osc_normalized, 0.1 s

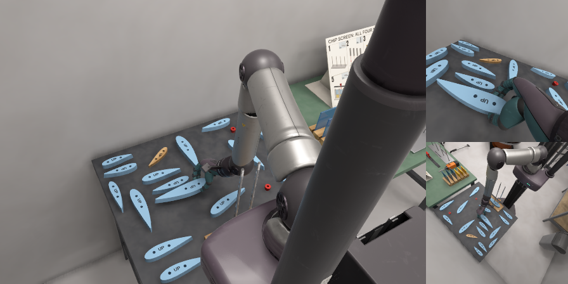R 536 -42 44, 2 34 -94, 100 -6 0, 37, tips 15 22 124, 24 74 125, 7 73 125, -10 40 61, -21 40 56. Base. Camera -154 333 1041, 61 -37 -71, -48 -88 4

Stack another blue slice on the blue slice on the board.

[0.062, 0.013, 0.147, -0.001, -0.001, -0.015, 0.55, 0.000, 0.000, 0.000, 0.000, 0.000, 0.000, 0.000, 0.000, 0.000, 0.000, 0.000, 0.000, 0.000, 0.000, 0.000, 0.000, 0.000, 0.000]
